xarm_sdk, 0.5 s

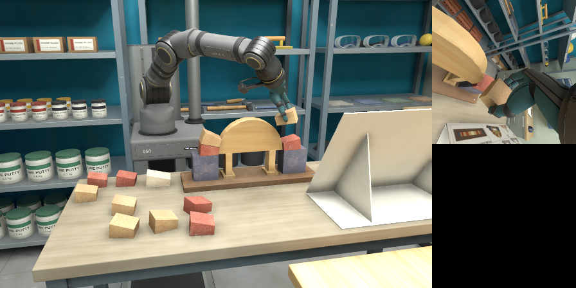R 443 363 213, 17 37 -91, -90 44 1, 44, tips 14 10 105, 18 67 105, 4 67 105. Base. Camera 1329 -2 423, -94 17 -30, 18 98 -1
arm.set_servo_cartesian([442.5, 362.7, 212.5, 179.4, 24.2, -116.3])
arm.set_gripper_position(465)
arm.move_thumb(14.4, 10.1, 104.6)
arm.move_index(18.2, 66.7, 105.1)
arm.move_middle(3.6, 66.8, 105.4)
base.move(0.0, 0.0, 0.0)

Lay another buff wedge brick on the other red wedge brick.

arm.set_servo_cartesian([389.1, 400.1, 170.0, 178.9, 26.3, -89.6])
arm.set_gripper_position(309)
arm.move_thumb(16.1, 38.5, 98.4)
arm.move_index(17.2, 49.7, 102.2)
arm.move_middle(4.0, 55.9, 102.3)
base.move(0.0, -0.2, 0.0)
